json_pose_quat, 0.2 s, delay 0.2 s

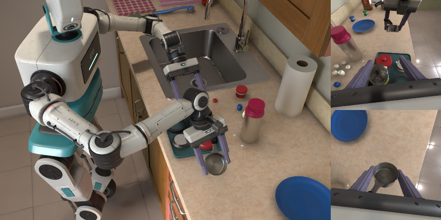R 616 -251 93, 33 -17 -93, -82 -55 -19, 73. L 522 -12 136, 44 -66 -61, -82 -57 3, 85. Base. Camera 557 -1013 1049, -10 72 -69, 99 15 0
{"right": {"position": [0.616, -0.251, 0.093], "rotation": [0.004, -0.859, 0.475, -0.189], "gripper": 0.073}, "left": {"position": [0.522, -0.012, 0.136], "rotation": [0.216, 0.799, -0.409, 0.383], "gripper": 0.085}, "base": [0.000, 0.000, 0.000]}

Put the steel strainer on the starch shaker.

{"right": {"position": [0.620, -0.301, 0.072], "rotation": [-0.098, -0.836, 0.449, -0.299], "gripper": 0.063}, "left": {"position": [0.477, -0.063, 0.126], "rotation": [0.136, 0.874, -0.339, 0.319]}}
